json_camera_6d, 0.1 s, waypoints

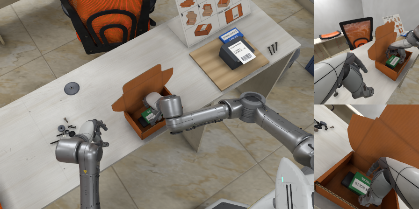R -22 32 1401, 1 47 88, -59 -71 38, 44, tips 12 9 134, 17 90 136, 7 48 69, -11 46 60. L -201 123 1248, 43 35 83, 19 86 -47, 31, tips 13 -18 134, 16 -83 136, 7 -47 80, -11 -44 71. Base. Camera 1302, -1 -47 -88
{"right": {"position": [-0.022, 0.032, 1.401], "rotation": [-0.809, 0.524, -0.268, -0.588, -0.711, 0.384], "gripper": 0.044, "thumb": [0.012, 0.009, 0.134], "index": [0.017, 0.090, 0.136], "middle": [0.007, 0.048, 0.069], "ring": [-0.011, 0.046, 0.060]}, "left": {"position": [-0.201, 0.123, 1.248], "rotation": [0.883, -0.360, -0.301, 0.193, 0.863, -0.466], "gripper": 0.031, "thumb": [0.013, -0.018, 0.134], "index": [0.016, -0.083, 0.136], "middle": [0.007, -0.047, 0.080], "ring": [-0.011, -0.044, 0.071]}, "base": [0.000, 0.000, 0.000]}

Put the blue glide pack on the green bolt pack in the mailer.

{"right": {"position": [-0.009, 0.018, 1.337], "rotation": [-0.808, 0.524, -0.269, -0.587, -0.756, 0.291], "gripper": 0.054, "thumb": [0.011, 0.003, 0.134], "index": [0.017, 0.099, 0.135], "middle": [0.007, 0.047, 0.079], "ring": [-0.011, 0.044, 0.070]}, "left": {"position": [-0.201, 0.123, 1.247], "rotation": [0.885, -0.352, -0.304, 0.185, 0.866, -0.465], "gripper": 0.031, "thumb": [0.013, -0.019, 0.134], "index": [0.016, -0.083, 0.135], "middle": [0.007, -0.047, 0.079], "ring": [-0.011, -0.044, 0.070]}, "base": [0.000, 0.000, 0.001]}
